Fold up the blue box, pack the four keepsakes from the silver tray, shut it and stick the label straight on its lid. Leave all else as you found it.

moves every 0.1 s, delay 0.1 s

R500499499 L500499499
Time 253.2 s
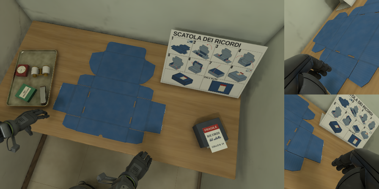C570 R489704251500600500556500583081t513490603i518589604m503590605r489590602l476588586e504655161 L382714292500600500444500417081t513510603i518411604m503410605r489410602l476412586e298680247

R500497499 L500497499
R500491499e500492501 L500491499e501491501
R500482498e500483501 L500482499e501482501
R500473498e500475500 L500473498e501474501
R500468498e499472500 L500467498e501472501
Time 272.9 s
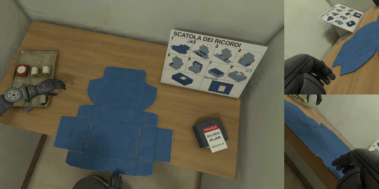C570 R462749228498593537495463593081t513489603i518589604m503589606r489590602l476588586e506718127 L391734338535592519419539456045t513489605i518433605m503432605r490432602l477431592e320688259

Lt544460484i503461488m500463497r499480500l498493498
Lt536445469i504458480m500449485r497463492l493479491
Lt506442461i504470481m500460483r496460484l491473485
Lt489458470l493477484
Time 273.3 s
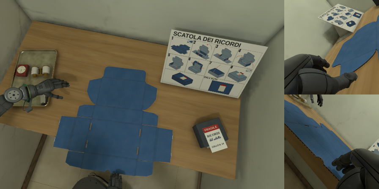C570 R462749228498593537495463593081t513489603i518589604m503589606r489590602l476588586e506718127 L391734338535592519419539456045t558454591i520396596m503397603r488411602l474422589e320688259

Lt486479485i501494493m500491492l496487488
Lt493494497i500496496m500494494r499492492l498494493
Lt496499500r500494494l499497497
Rt509506502i500504498m500502500 Lt498499500i500499499
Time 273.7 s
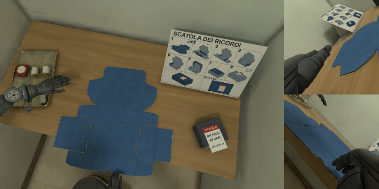C570 R462749228498593537495463593081t513489603i518589604m503589606r489590602l476588586e506718127 L391734338535592519419539456024t549414562i522380582m503373588r485383587l467398573e320688259

Rt536527499i501510495m500511498r500504499l500501500 Lt499500500
Rt550553486i503523486m500522494r499510496l497503498 Lt499499500
Rt538572469i505530478m500530486r497523487l494509493 Lt501500500
Rt502574460i504520484m500524486r496525483l491514487 Lt499500500
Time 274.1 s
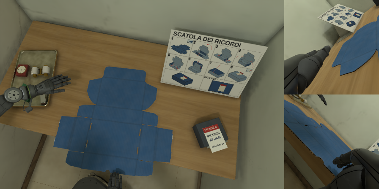C570 R462749228498593537495463593074t547513603i519598600m503601604r489594601l476588586e506718127 L391734338535592519419539456025t547413563i522380581m503371586r485378582l466397572e320688259

Rt484550471i502509491l493512489 Lt499500500
Ri500502497m500508493 Lt498499500
Rt491506497i500503496m500505495r499504496 Lt495498500
Rt495503499l499502497 L500500499t498499500
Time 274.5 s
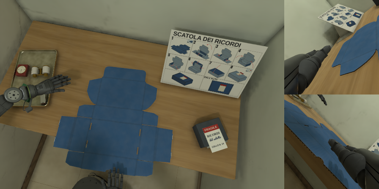C570 R462749228498593537495463593025t551585563i522618584m503625589r485619585l468600576e506718127 L391734338535592519419539456025t547413563i522380581m503371586r485378582l466397572e320688259

R500511499r500502498l500500499 L500509499t501500500
R500524499 L500522499t502501500
R500532499l499503496 L500532499
R500531500t501500500 L500537499
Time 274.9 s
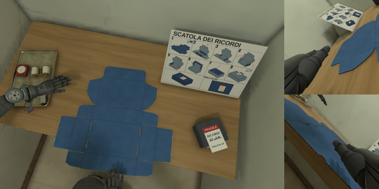C570 R462752228498593537495463593025t547587562i522620581m503629586r485621582l468599576e505718126 L391737338535592519419539456025t547413563i522380581m503371586r485378582l466397572e321690258

R500526500 L500537498
R500521501 L500537498
R501518501t498501500 L500527498
R501517501t497501500
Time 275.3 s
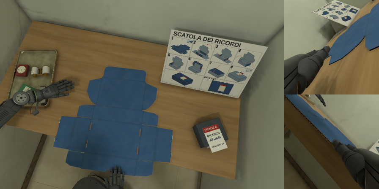C570 R462762228498593537495463593026t548587562i522620581m503629585r485622582l467601574e501721125 L390750338535592519419540456025t546413563i522380581m503371586r485378582l466397572e326699257

R501514501 L500504499
R500508500t499500500m500498502
Rt501499500
Rm500498503
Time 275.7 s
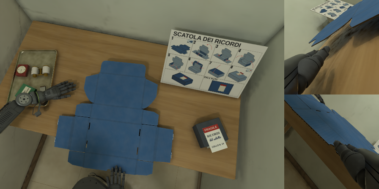C570 R462767229498593538495462593025t545588562i522621581m504630584r485622581l467601574e499722125 L390754338535592519419539456025t546413563i522380581m503371586r485378582l466397572e328702257

hold
Rm500497504
Rm500496504
Rm501496504
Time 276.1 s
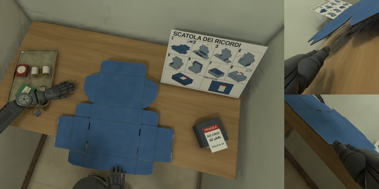C570 R462767229498593538495462593026t546587562i522621581m503630584r485622581l467602574e499722125 L390754338535592519419539456025t546413563i522380581m503371586r485378582l466397572e328702257

Rm501497503 L500499500
hold
hold
Rm500497503l500499500
hold
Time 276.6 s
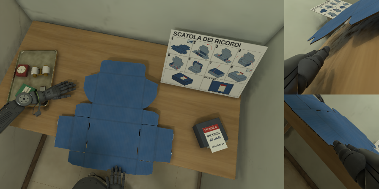C570 R462767229498593538495462593026t546587562i522621581m504630585r485622582l467602573e499722125 L390754338535592519419539456025t546413563i522380581m503371586r485378582l466397572e328702257

hold
R500503500m500496504l499503496 L515501499500502500500
R500505500e502500503 L531502499500504500500
L543504499500505501500
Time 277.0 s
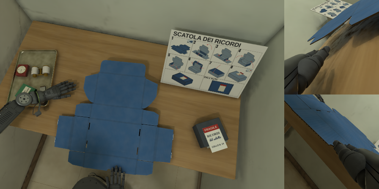C570 R462767229498593538495462593026t546587562i522621581m503629584r485622582l467600576e499722125 L391754338535592519419539456025t546413563i522380581m503371586r485378582l466397572e328702257

L545503499500505501500
Rl500502497 L545502499500506501500
L545501499500506501500e529504514
L545500499500506501500e531502514
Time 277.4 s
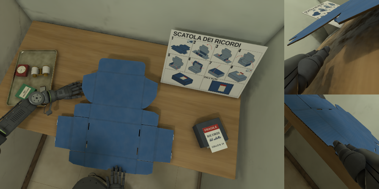C570 R462768229498593537495463593025t546587562i522621581m504629585r485622582l467601574e499722126 L406756338535592516416538461025t546413563i522380581m503371586r485378582l466397572e337705261

R501499499m500497504 L542500499500505501500
R500494498 L530499499
R500488497m500497504 L515499498500502500500
R499481499m500497504
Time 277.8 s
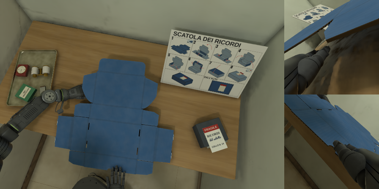C570 R462768229498593537495463593025t546587562i522621581m504628586r485622582l467601574e500722126 L421756339535593513413537466025t546413563i522380581m503371586r485378582l466397572e347706266

R498476503
R494471513m500500499 L500499499
R490470525m500502497
R484475539m500503496
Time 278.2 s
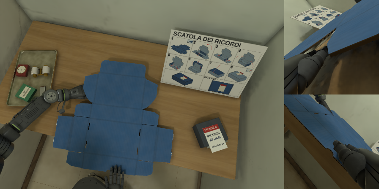C570 R462760230498593537495463593024t546587562i522621581m504626590r485622582l467602574e502721127 L422756338535593513413537467025t546413563i522380581m503371586r485378582l466397572e348706266

R479482550
R476486556e483518562
R475488558e480514564
R475489557e478509562
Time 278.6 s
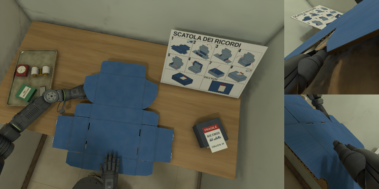C570 R455753246498593537495463593025t546587562i522621581m504628586r485622582l467602574e498727144 L422756338535593513413537467025t546413563i522380581m503371586r485378582l466397572e348706266

R477492555l500499500e476505557
R483504545e479502543
R490517533e483502528
R496526518l499503496
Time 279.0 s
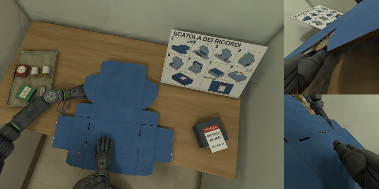C570 R447751265498593536495464593025t546587562i522621581m504628586r485622582l467600576e490729164 L422756339535593513413537467025t546413563i522380581m503371586r485378582l466397572e348706266

R499528507
R500528500
R500526499 L501497499
R500520498i500499501m500498502 L506491499501503495500
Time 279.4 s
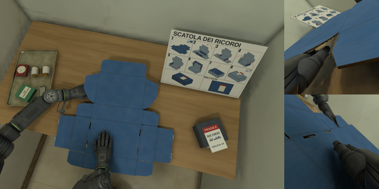C570 R446760270498593537495463593027t546587562i522621580m504631583r485623580l467601574e486731167 L422756338535593513413537467025t546413563i522380581m503371586r485378582l466397572e348706266

Ri500499502m500498503l500501498 L512484499502507491500
Rt502500500i501497504m501498503 L517478498503510488500
Rt502499501 L519476498504510487500t500499498
Rt501499501m502496506l501497502 L520475498504510487500
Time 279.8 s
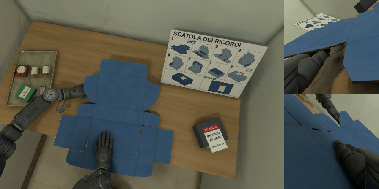C570 R446763270498592540496460592028t546588561i522624577m502633581r484625578l466604570e485731165 L425753338543589513415545473025t546413564i522380581m503371586r485378582l466397572e351707266

Rt499499502i501496505m502495506r501497504l500499500 L518477498503510487500t500498498
Ri501495506m502495506r501497505l501497502 L513484497502507491500t502499498
Rt499500502m502495506r501496505l500499499 L507491498501504495500t502499498
Ri501494507m502494507r502495506l500499499 Lt503500498
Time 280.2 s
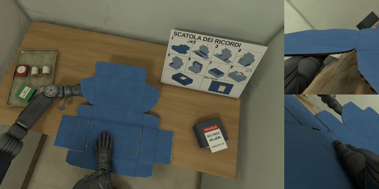C570 R446763270498592540496460592028t547587562i522623578m503632582r484624579l466604571e485732165 L431745338557582510420558485024t544412563i522380581m503371586r485378582l466397572e357708267

Rm502493508r502496505l500499498 Lt503500498
Ri502494507r502495506l500500498
Rm502493508 L501497497500500501500t503500498
Rm502492508r502496505l500500498 L505492489500504504500t504500498
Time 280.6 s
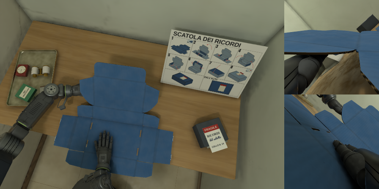C570 R446763270498592540496460591027t547587562i522622579m503631583r485624580l466603570e484732165 L432745338558581510420559486024t545412563i522380581m503371586r485378582l466397572e358708267

Ri502493508m502492509r502495505l500500501 L508487478499507507500
Rm503491509l500499502 L506485466499509511500
Ri502492508m503491510r502495506 L502487457499509513500e467485500
Rm502490510r502493507l500499503 L497495453499508515500
